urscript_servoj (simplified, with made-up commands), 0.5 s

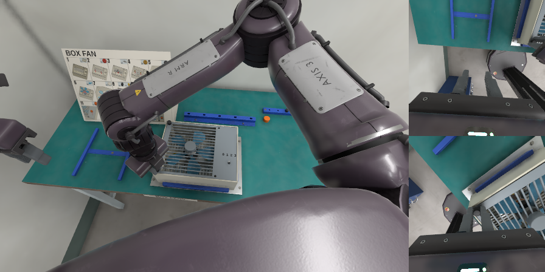R joints 101 1 -111 100 -68 7 -26, 372 59 115, 0 0 -100, 58 -82 0, 14. L joints 149 58 -134 122 -83 28 -60, 397 284 297, 0 0 -100, -42 -91 0, 33. Torso joints 754. Base. Camera 122 -20 650, 50 -17 -85, -32 -95 0
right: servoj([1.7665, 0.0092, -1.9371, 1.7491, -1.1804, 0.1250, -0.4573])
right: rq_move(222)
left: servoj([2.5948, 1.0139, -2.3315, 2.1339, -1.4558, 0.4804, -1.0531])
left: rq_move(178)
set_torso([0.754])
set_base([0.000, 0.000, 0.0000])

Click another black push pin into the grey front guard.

right: servoj([1.7672, 0.0083, -1.9364, 1.7472, -1.1816, 0.1281, -0.4583])
right: rq_move(197)
left: servoj([2.5934, 1.0134, -2.3320, 2.1331, -1.4546, 0.4796, -1.0532])
set_base([0.000, 0.000, 0.0004])
